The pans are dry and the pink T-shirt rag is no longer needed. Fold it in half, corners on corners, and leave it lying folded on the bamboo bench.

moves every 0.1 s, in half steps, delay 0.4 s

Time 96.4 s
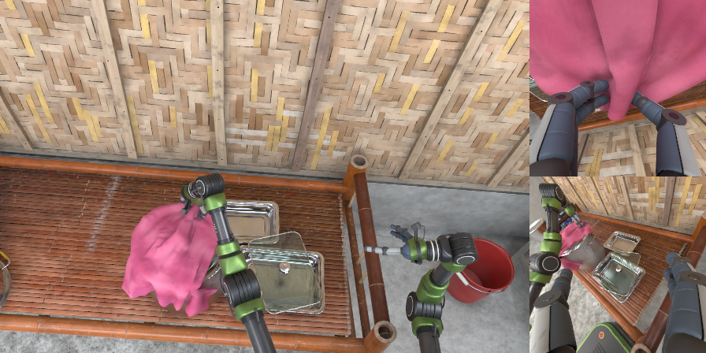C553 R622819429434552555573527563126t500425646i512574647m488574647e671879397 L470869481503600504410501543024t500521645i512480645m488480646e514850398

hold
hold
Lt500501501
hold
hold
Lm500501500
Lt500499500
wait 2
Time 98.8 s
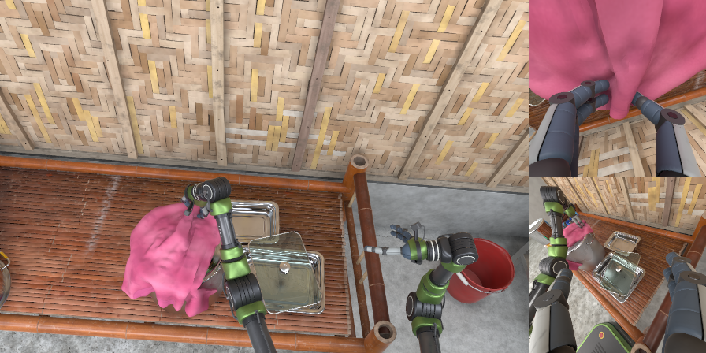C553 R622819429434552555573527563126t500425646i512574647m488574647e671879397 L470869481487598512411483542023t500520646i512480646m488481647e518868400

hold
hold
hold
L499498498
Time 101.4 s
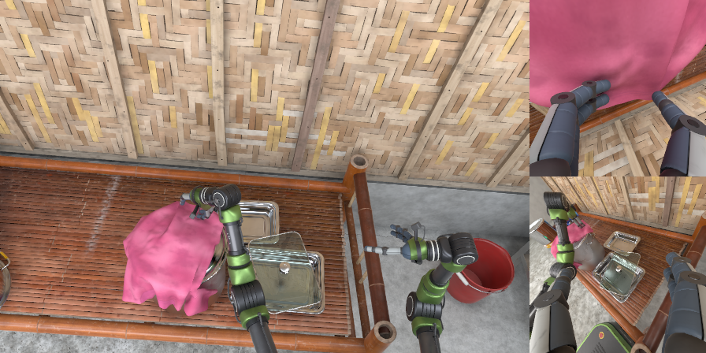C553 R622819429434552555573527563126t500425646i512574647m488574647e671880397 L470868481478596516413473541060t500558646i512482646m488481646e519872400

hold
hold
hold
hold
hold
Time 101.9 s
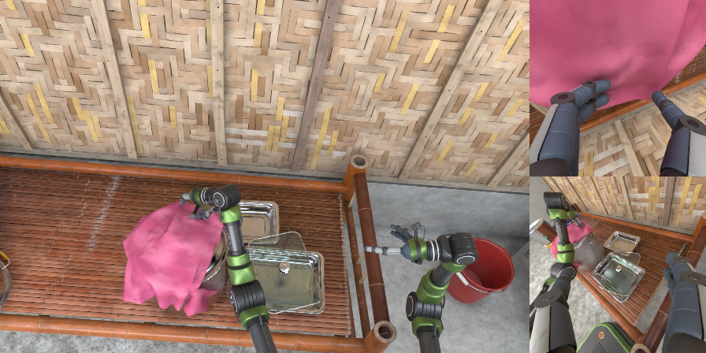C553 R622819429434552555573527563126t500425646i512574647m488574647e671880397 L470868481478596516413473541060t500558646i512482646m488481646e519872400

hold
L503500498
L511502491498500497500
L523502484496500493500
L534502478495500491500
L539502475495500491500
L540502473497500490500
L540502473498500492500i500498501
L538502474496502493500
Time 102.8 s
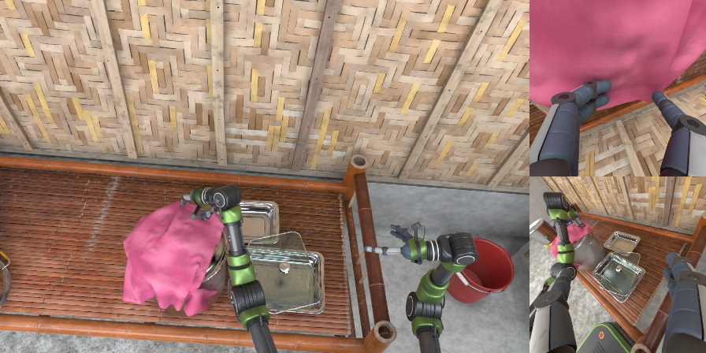C553 R622819429434552555573527563126t500425646i512574647m488574647e671880397 L473869480480597515412475541059t500558646i512483646m488481646e520873400

L538502474497502495500
L535498476496500493500
L530490480496500493500
L520476486494500490500
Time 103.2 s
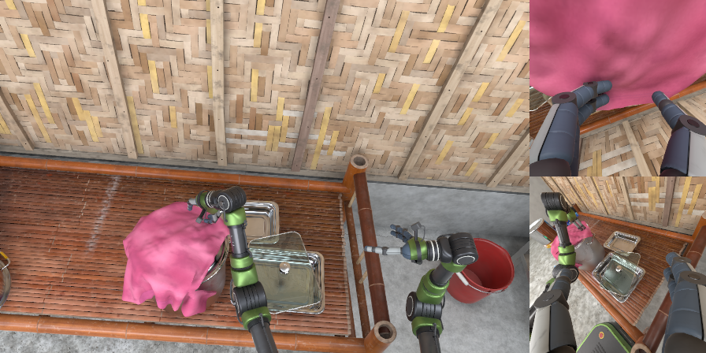C553 R622819429434552555573527563126t500425646i512574647m488574647e671880397 L479869475485598513411480542059t500558646i512484646m488481646e522877400

L509464495494500490500
L501468497
hold
L501494497
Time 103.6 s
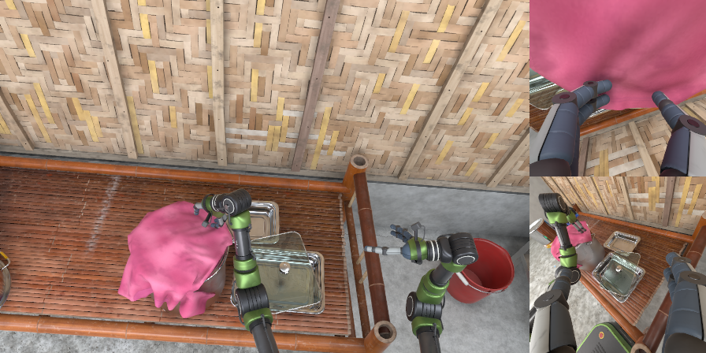C553 R622819429434552555573527563126t500425646i512574647m488574647e671880397 L485869472489599511411485542059t500558646i512483646m488482646e523877400

hold
hold
L492496502501500497500t500487500i500474500m500475500
L485496506500500496500t500495500i500468501m500468501
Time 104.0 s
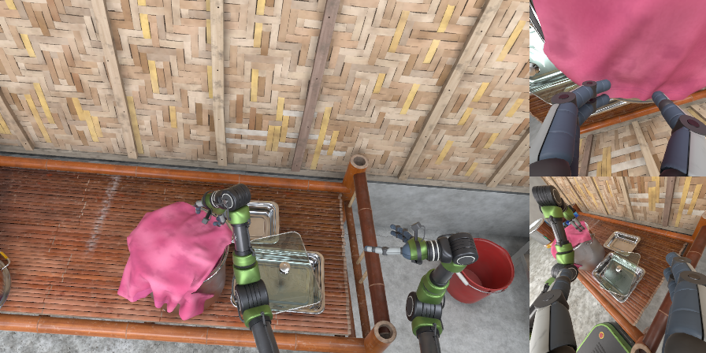C553 R622819429434552555573527563126t500425646i512574647m488574647e671880397 L486865471493599509410490543059t500558646i512482647m488482646e522872401

L477494508497500495500t500506500i500463500m500463500
L475494509497502495500t500518500i500472499m500472499
L476494511t500521500i500474499m500474499
L476494511500500496500i500483499m500483499
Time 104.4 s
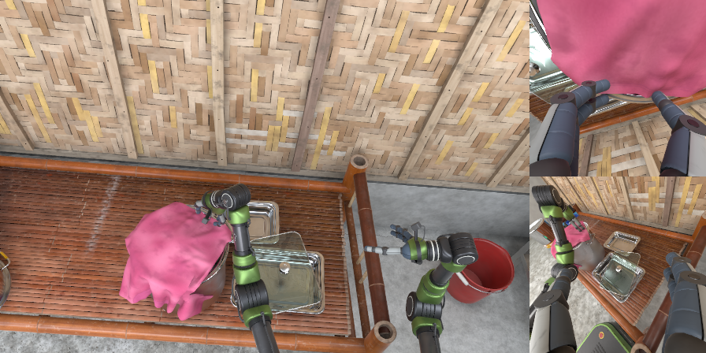C553 R622819429434552555573527563126t500425646i512574647m488574647e671880397 L485865472493599509410490543065t500552646i512470648m488470647e522871401

L476494511500500496500
L476494511499500494500
L476494511497500495500
L478494510497500495500
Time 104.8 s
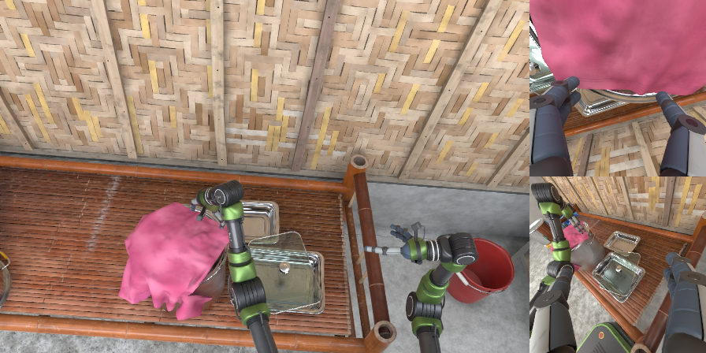C553 R622819429434552555573527563126t500425646i512574647m488574647e671880397 L480864474497600507410494543126t500573646i512428647m488428647e519866400

L475494509498500497500
L477494508500500496500
hold
hold
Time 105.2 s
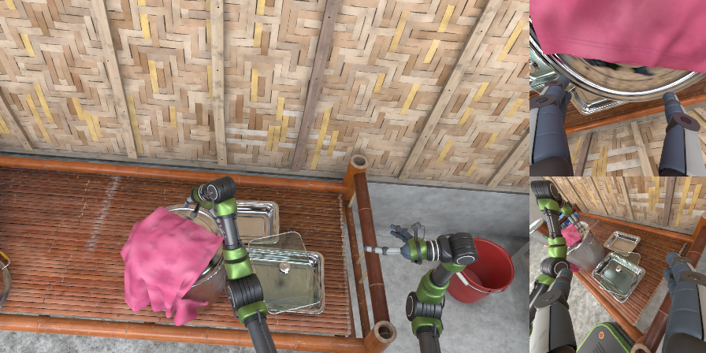C553 R622819429434552555573527563126t500425646i512574647m488574647e671880397 L476863476500600505410498543126t500575646i512426647m488426647e516858400

hold
L501498497
hold
L501498497
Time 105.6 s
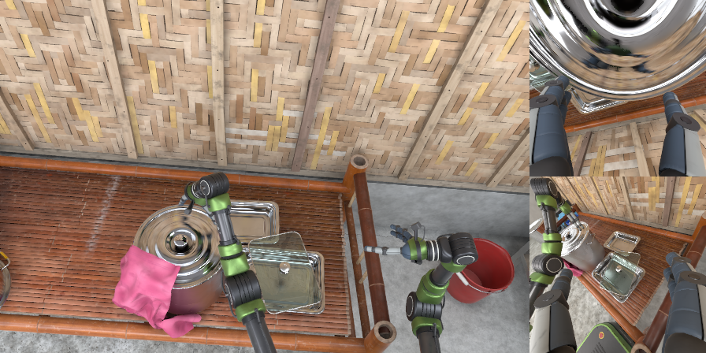C553 R622819429434552555573526563126t500425646i512574647m488574647e671880397 L473863478503600505410500543126t500575646i512426647m488426647e514853399

hold
hold
hold
hold
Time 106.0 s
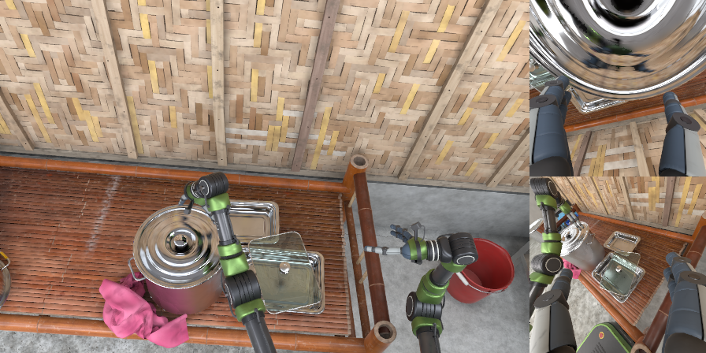C553 R622819429434552555573527563126t500425646i512574647m488574647e671880397 L473863478502600505410500543126t500575646i512426647m488426647e514853399

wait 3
L485478481502494499500
L466458464504486500500
L441442441508478498500
L428444426510474497500
L418454418510472497500
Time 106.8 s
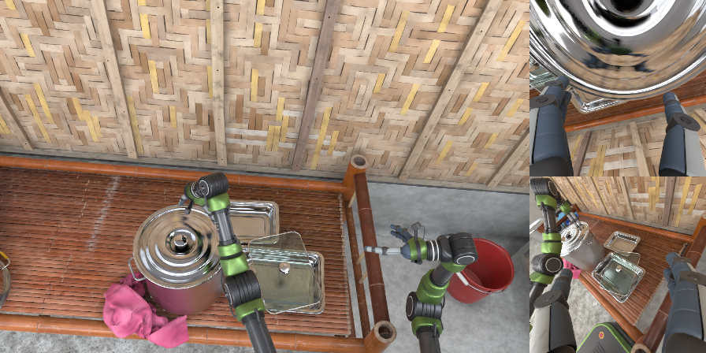C553 R622819429434552555573527563126t500425646i512574647m488574647e671880397 L473863478502600505410500543126t500575646i512426647m488426647e514853399

L414468411510474497500
L415482408508474498500
L413490404503472498500
L415496403502472499500
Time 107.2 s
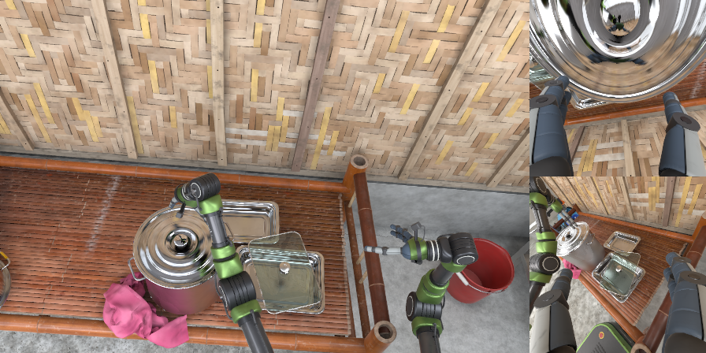C553 R622819429434552555573526563126t500425646i512574647m488574647e671880397 L461853466503599511404500530126t500575646i512426647m488426647e506852395

L415498403501472502500
L416500405502474503500
L416502405501474506500
L414502406502476508500
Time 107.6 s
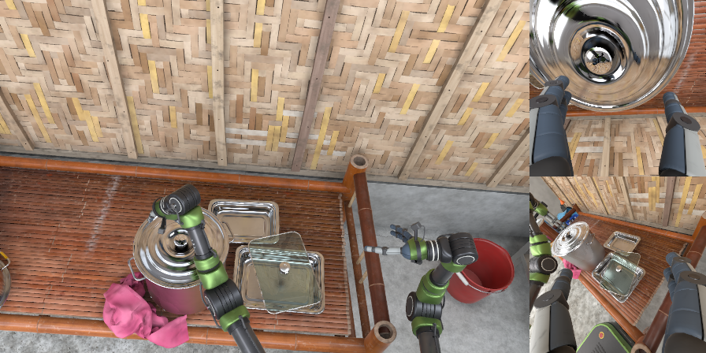C553 R622819429434552555573527563126t500425646i512574647m488574647e671880397 L446851450502599515401500513126t500575646i512426647m488426647e496857389

L413504407501476506500
L412510410499474503500
L411516413499472498500
L411530417496470493500
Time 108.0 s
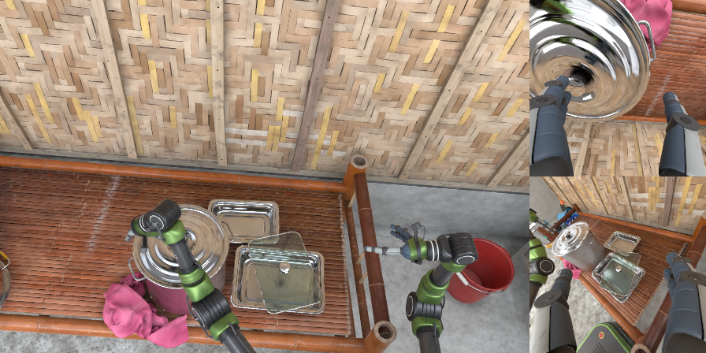C553 R622819429434552555573527563126t500425646i512574647m488574647e671880397 L433852436498599516400498500126t500575646i512426647m488426647e487862383

L411540420495468491500
L413550425493468492500
L415558428495470496500
L421564434495472499500
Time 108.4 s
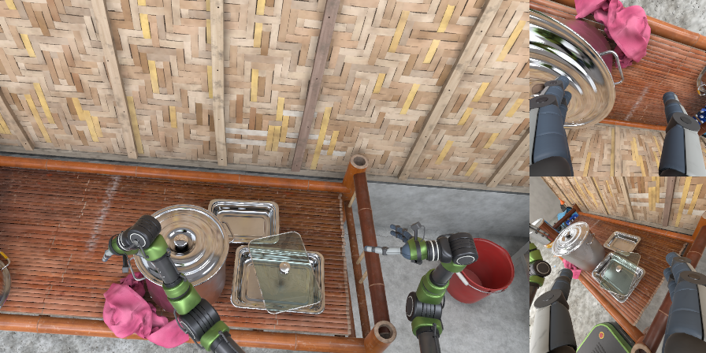C553 R622819429434552555573527563126t500425646i512574647m488574647e671880397 L415855419495599515402498482126t500575646i512426647m488426647e479863374

L427566440495476499500
L440560451495480499500
L456550463496484500500
L474530478
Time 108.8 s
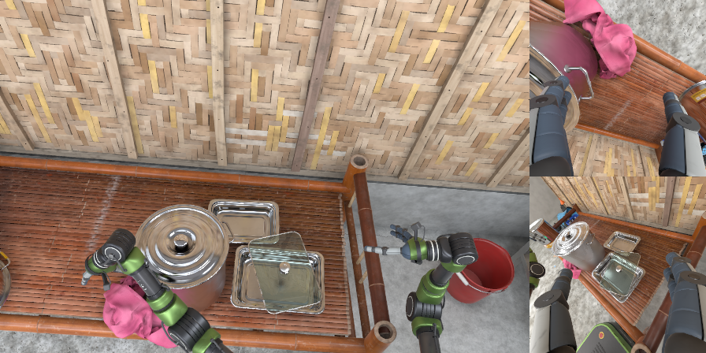C553 R622819429434552555573527563126t500425646i512574647m488574647e671880397 L400865407497599511407501464126t500575646i512426647m488426647e473863367

hold
hold
hold
hold
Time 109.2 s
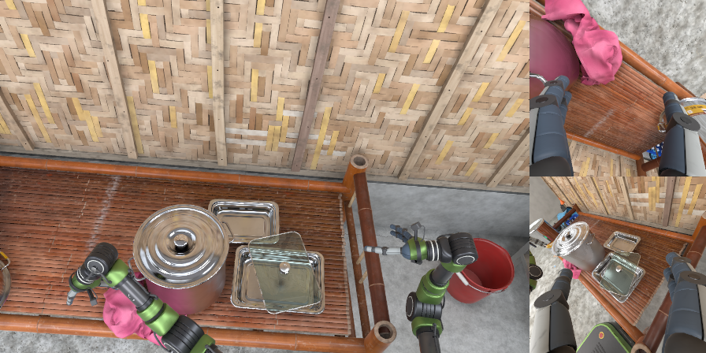C553 R622819429434552555573526563126t500425646i512574647m488574647e671880397 L392874400497600508411500455126t500575646i512426647m488426647e470864363

hold
hold
hold
L503496498
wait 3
L499524514507506501500t500496500i500504500m500504500
L496552532515512503500t500488500i500512500m500512500
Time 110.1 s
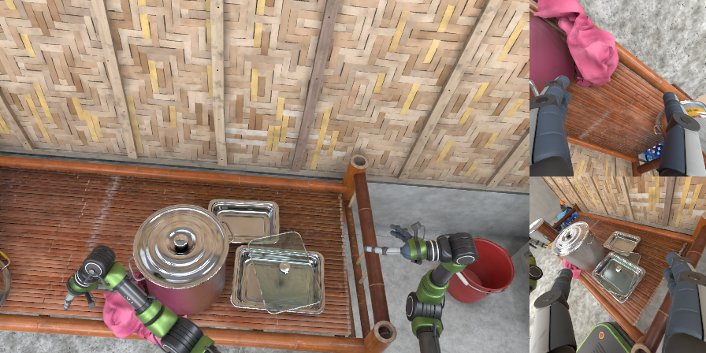C553 R622819429434552555573526563126t500425646i512574647m488574647e671880397 L391875399496600507411500454126t500575646i512426647m488426647e470865363

L494582550524520505500m500511500
L493596557528524505500t500490499i500510499m500511499
L494600559532526504500t500490499i500510499m500511499
L494598559535528505500t500489500i500511500m500511500
L497600559534524504500t500488500i500512500m500512500
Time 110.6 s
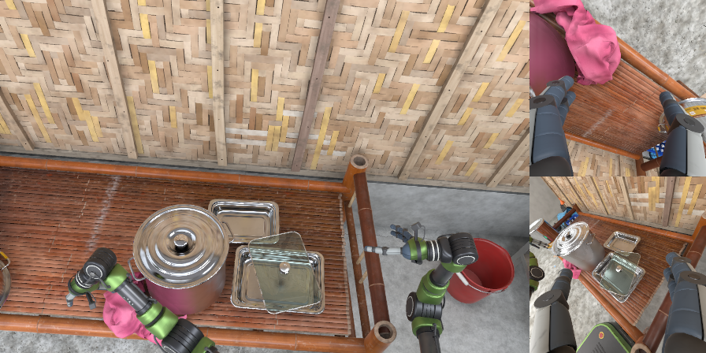C553 R622819429434552555573526563126t500425646i512574647m488574647e671880397 L390884406495598517408502462109t500564646i512438647m488438647e470871362

L498604561535522501500t500488500i500512500m500513500
L498604561535518496500t500489500i500512500m500512500
L499600558534518492500t500488500i500511500m500511500
L500584548530514492500t500493500i500506500m500506500
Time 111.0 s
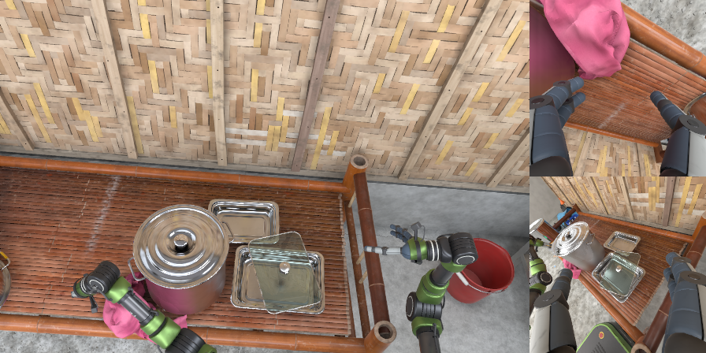C553 R622819429434552555573526563126t500425646i512574647m488574647e671880397 L389902417497593536403506477082t500550646i512451647m488452647e472886360

L500564537524512493500t500498500
L501538522516506496500t500494499i500504500m500504500
Lt500484497i500512498m500512498
Lt500496500i500503500m500503500
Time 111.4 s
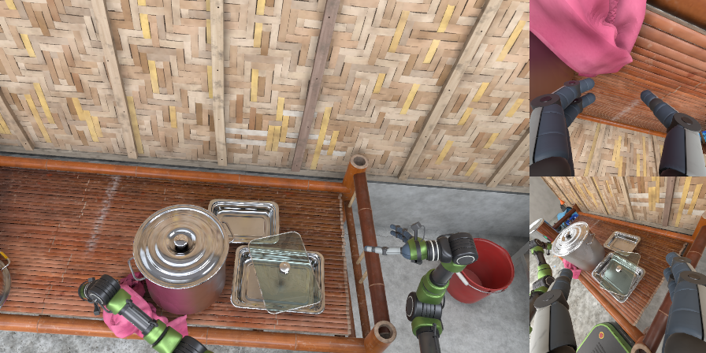C553 R622819429434552555573526563126t500425646i512574647m488574647e671880397 L389919427506585553401513489059t500538646i512462647m488463647e474893357

Lt500504501i500498501m500497501
Li500495501m500494501
hold
L502498499500498500500t500502500
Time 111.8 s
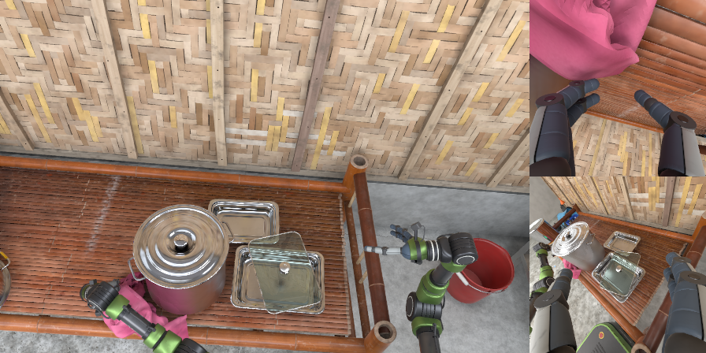C553 R622819429434552555573526563126t500425646i512574647m488574647e671880397 L389922429508582557402515492041t500529644i512469646m488470646e474894356

L503500501498492497500
L502504503496486493500
L502508508496480489500
L503514510498478488500
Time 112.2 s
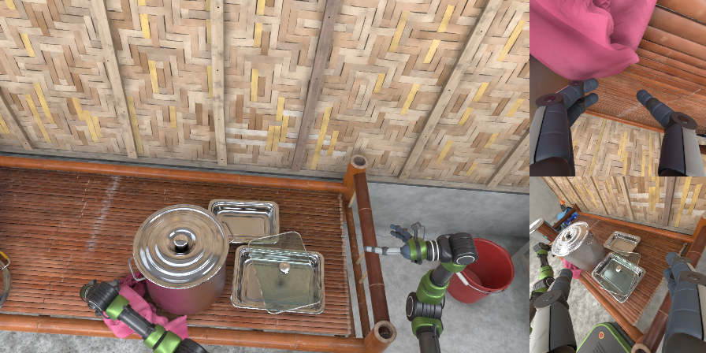C553 R622819429434552555573527563126t500425646i512574647m488574647e671880397 L389922429508582557402515491054t500536646i512465647m488465647e474894356

L504522511497478486500
L503530514499482487500
L504536516499486487500
L505540518502492487500
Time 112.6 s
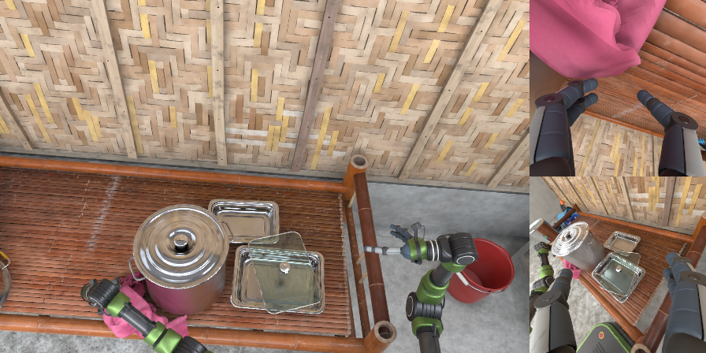C553 R622819429434552555573527563126t500425646i512574647m488574647e671880397 L389925431507583556404521480055t500537646i512464647m488464647e474892358

L509538516501496490500
L510532513503500494500
L510528510504502495500
L510522506504504495500
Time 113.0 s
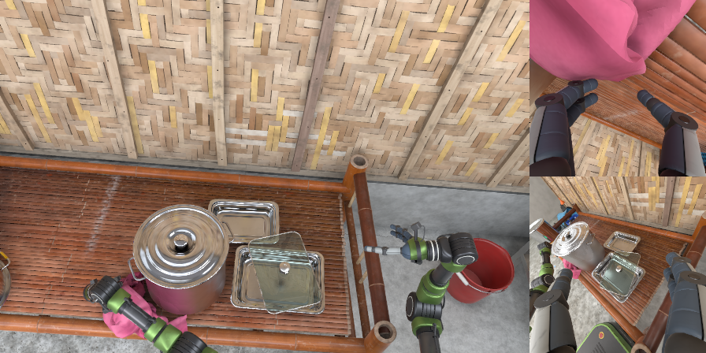C553 R622819429434552555573526563126t500425646i512574647m488574647e671880397 L389931434509582556408528472055t500537646i512464647m488464647e473887360

L508514502
hold
hold
hold
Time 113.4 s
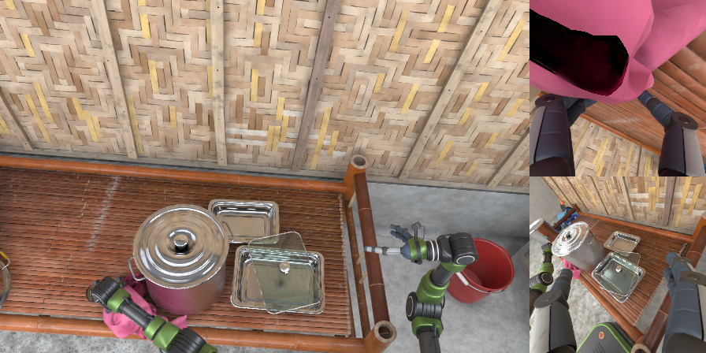C553 R622819429434552555573526563126t500425646i512574647m488574647e671880397 L391936436512581558409533474055t500537646i512464647m488464647e472883361

Lt500499500i500501500m500501500
Lt500495500i500505500m500505500
hold
Lt500495500i500505500m500505500
Lt500495500i500505500m500505500
Lt500495500i500505500m500505500
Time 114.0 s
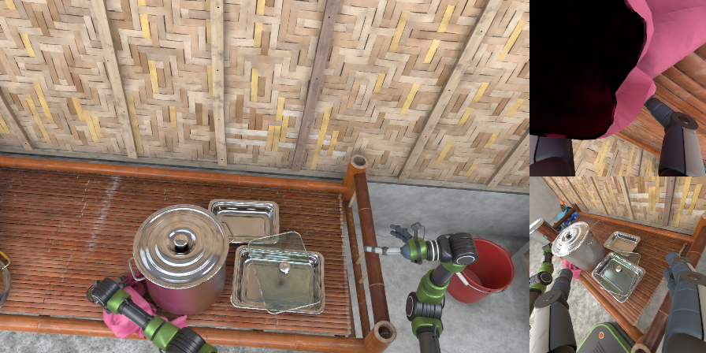C553 R622819429434552555573526563126t500425646i512574647m488574647e671880397 L391937436513580558409533475052t500535646i512466647m488466647e472882361

Lt500495500i500506500m500505500
Lt500495500i500506500m500505500
Lt500495500i500506500m500505500
Lt500495500i500506500m500505500
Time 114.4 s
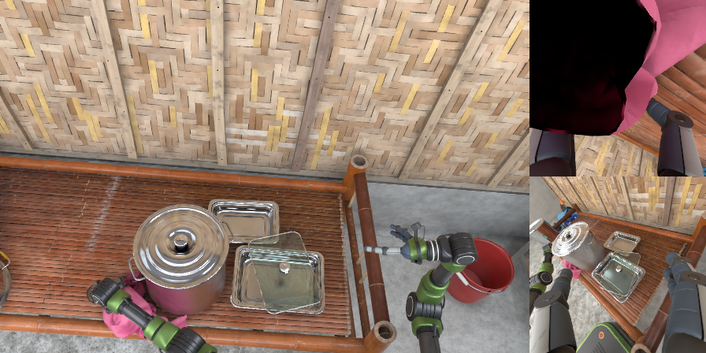C553 R622819429434552555573526563126t500425646i512574647m488574647e671880397 L391937436513580558409533475040t500529646i512472647m488472647e472882361

Lt500495500i500506500m500505500
Lt500495500i500506500m500505500
Lt500495500i500506500m500505500
Lt500495500i500506500m500505500
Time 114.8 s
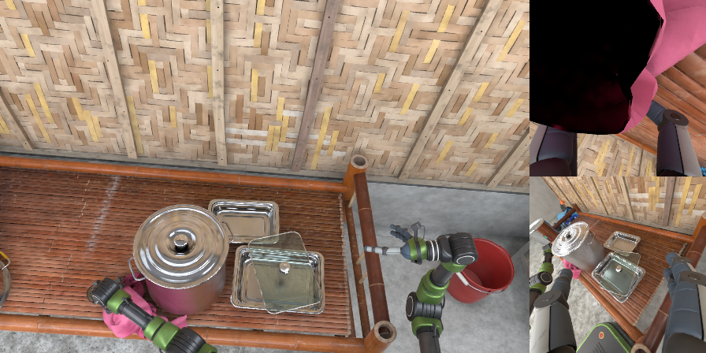C553 R622819429434552555573526563126t500425646i512574647m488574647e671880397 L391937436513580558409533475026t500522646i512479647m488478647e472882361

Lt500495500i500506500m500505500
Lt500495500i500506500m500505500
Lt500495500i500506500m500505500
Lt500495500i500506500m500506500
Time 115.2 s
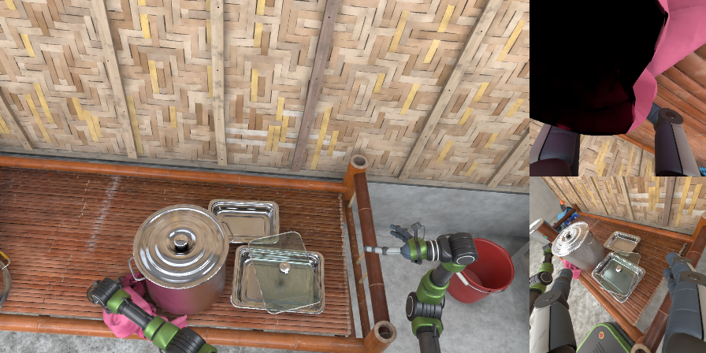C553 R622819429434552555573526563126t500425646i512574647m488574647e671880397 L391937436513580558409533475014t500516646i512486647m488484647e472882361

Lt500495500i500507500m500506500
Lt500495500i500507499m500506500
Lt500494500i500507499m500506500
Lt500494500m500506500
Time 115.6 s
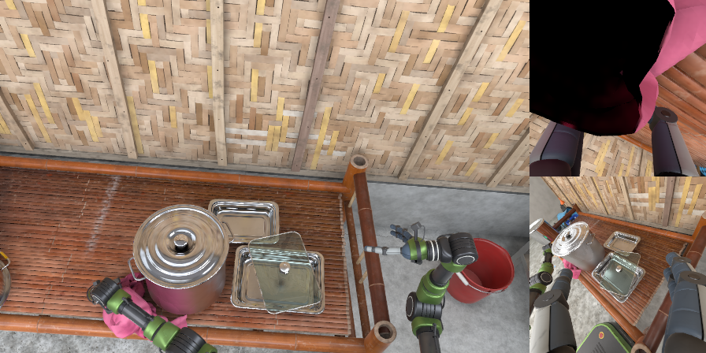C553 R622819429434552555573526563126t500425646i512574647m488574647e671880397 L391937436513580558409533475003t500511646i512492647m488489647e472882361

Lt500498499i500503499m500502499
Lt500486493i500513494m500511495
Lt500476485i500521489m500519490
Lt500471481i500525485m500523487
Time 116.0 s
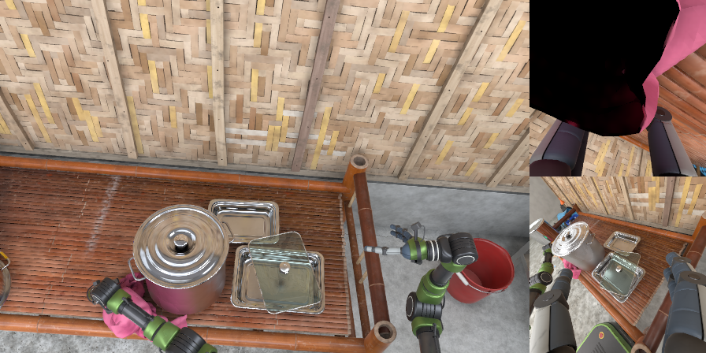C553 R622819429434552555573526563126t500425646i512574647m488574647e671880397 L391937436513580558409533475000t500506647i512496648m488496647e472882361

hold
Lt500476484i500522487
hold
hold
hold
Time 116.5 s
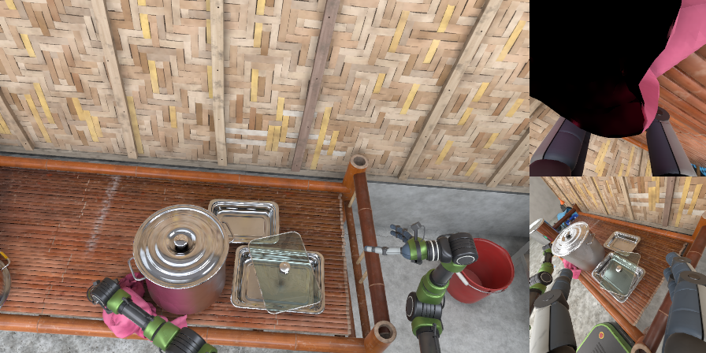C553 R622819429434552555573526563126t500425646i512574647m488574647e671880397 L391937436513580558409533475000t500500643i512501646m488500645e472882361

L498480497501506506500
L495462496505512513500i500520488
L490430494507518521500
L489408493508522526500
L486384492508524526500
L487374489508522523500
L487368489511516519500
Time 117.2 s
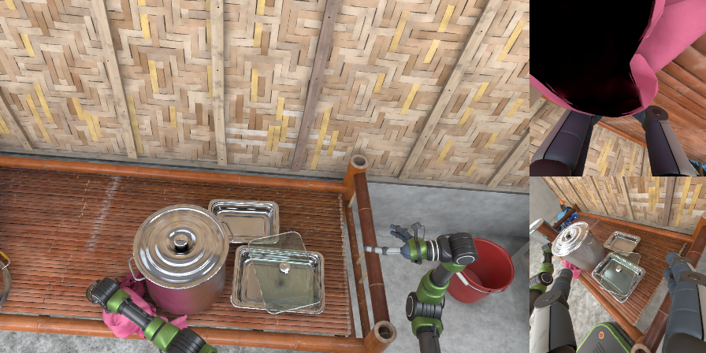C553 R622819429434552555573526563126t500425646i512574647m488574647e671880397 L390932436511580559406528480000t500499643i512502645m488501645e473887360

L489368488513512515500
L490368490516510512500
L490368490516508512500
L491368489516508512500
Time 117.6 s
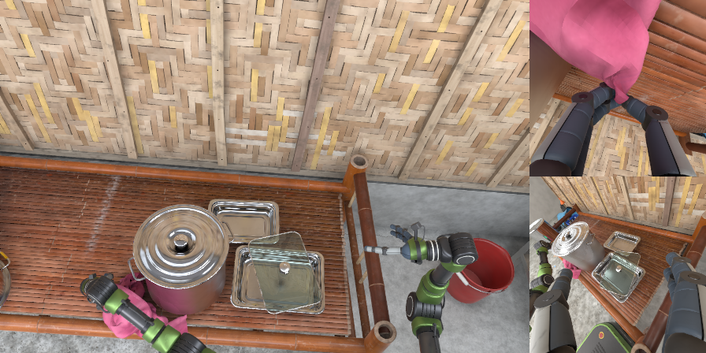C553 R622819429434552555573526563126t500425646i512574647m488574647e671880397 L387915435508579561402516493000t500499643i512502645m488501645e472887358

L491368489514508513500t500506502i500493501m500495501
L495368491513508511500
L496368493513508511500t500505502i500495501
L499368494514504508500t500495497i500504497m500505497
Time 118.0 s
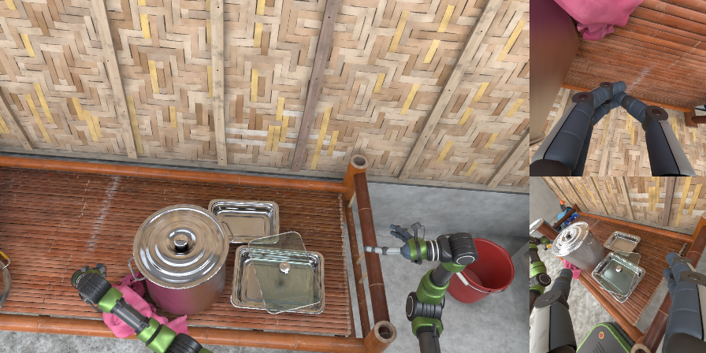C553 R622819429434552555573526563126t500425646i512574647m488574647e671880397 L385892433506574567400508499000t500499643i512503645m488501645e469881356

L499368494516500504500t500496498i500504498m500505498
L502368496520498502500t500500499i500500499m500502499
L505368497522496502500t500504501i500497501m500499501
L507370496523494501500t500504501
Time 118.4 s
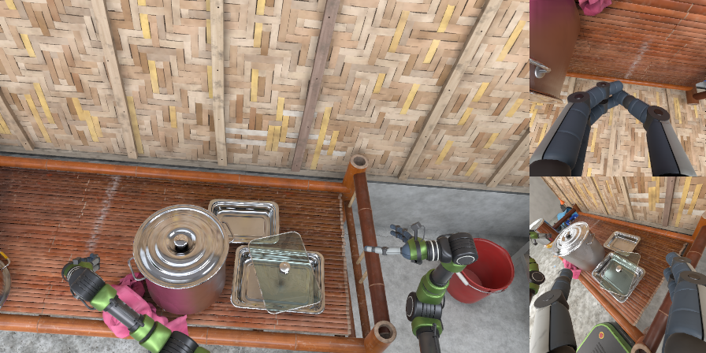C553 R622819429434552555573527563126t500425646i512574647m488574647e671880397 L384870432504569572400501504000t500501643i512498646m488497646e466871355

L509368495522494499500
L509370495522494499500m500499500
L511368496522494499500t500503501i500497501
L512370498523494501500t500504501m500498500
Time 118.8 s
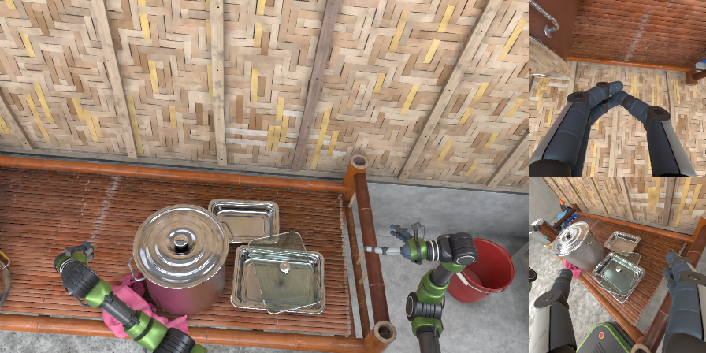C553 R622819429434552555573526563126t500425646i512574647m488574647e671880397 L384844432502559581400499503000t500501642i512498645m488497646e465860354

L514372497523494501500i500496501
L514382497521496500500t500504501m500498501
L514398497516496500500t500504501
L510432497512498500500
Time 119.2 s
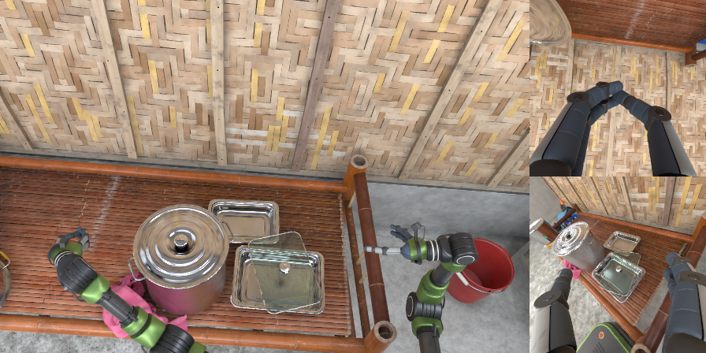C553 R622819429434552555573526563126t500425646i512574647m488574647e671880397 L385825432499549587400500499000t500502642i512498645m488497646e465848353

Lt500505501i500495502m500497501
hold
hold
hold
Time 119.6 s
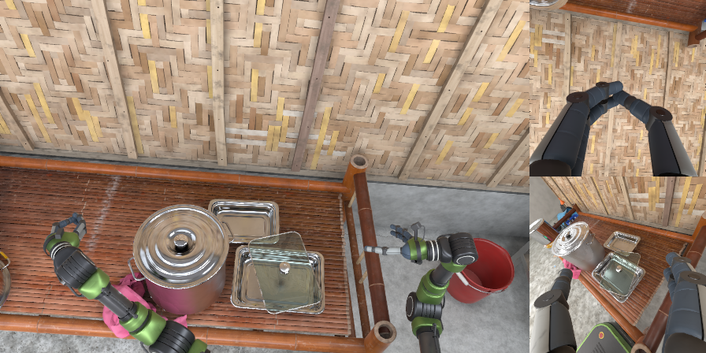C553 R622819429434552555573527563126t500425646i512574647m488574647e671880397 L387804432497538592400500497000t500502642i512498645m488497645e466838352

hold
Lt500491495i500507496m500508496
L500514496496500500500t500495498i500504498m500504498
L497544490488502500500t500517504i500482503m500483503
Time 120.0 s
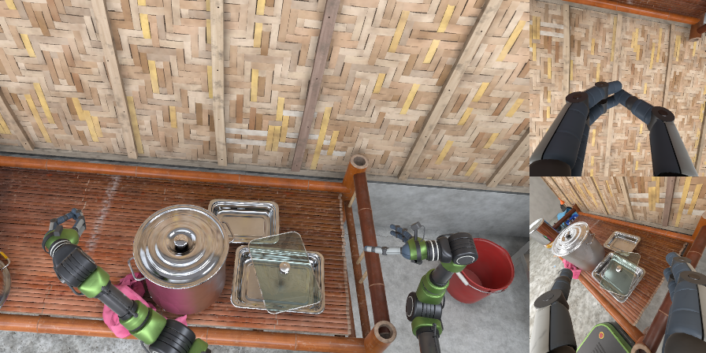C553 R622819429434552555573526563126t500425646i512574647m488574647e671880397 L387803432497537593400500496000t500506642i512495646m488495646e466837351

L493578488482506501500t500540505i500464504m500465504
L489604485478508501500t500543503i500460502m500461502
L488618484473508501500t500533499i500470499m500470499
L488622484470508501500t500516499i500481498m500480498
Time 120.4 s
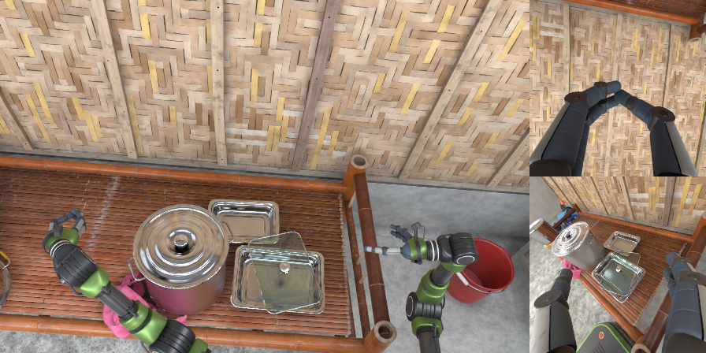C553 R622819429434552555573527563126t500425646i512574647m488574647e671880397 L387804432497538592400500496000t500504641i512495645m488496645e466839352

L491624484470508501500
L493626488470510501500i500496499m500495499
L495628491470510501500i500499499
L497628495470510501500
